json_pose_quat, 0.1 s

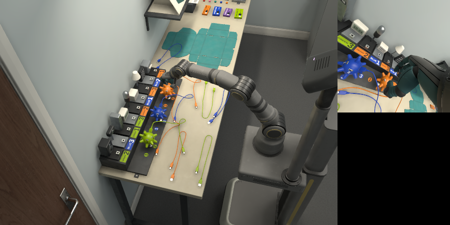R 608 -153 227, -2 -11 -99, 94 -35 2, 17, tips 13 18 90, 14 60 92, 5 36 63. Base. Camera 180 1013 1491, 23 -60 -77, -96 -28 -7
{"arm": {"position": [0.608, -0.153, 0.227], "rotation": [0.038, 0.819, 0.571, -0.039], "gripper": 0.017, "thumb": [0.013, 0.018, 0.090], "index": [0.014, 0.060, 0.092], "middle": [0.005, 0.036, 0.063]}, "base": [0.000, 0.000, 0.000]}

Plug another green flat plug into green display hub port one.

{"arm": {"position": [0.604, -0.161, 0.227], "rotation": [0.038, 0.818, 0.573, -0.039]}}
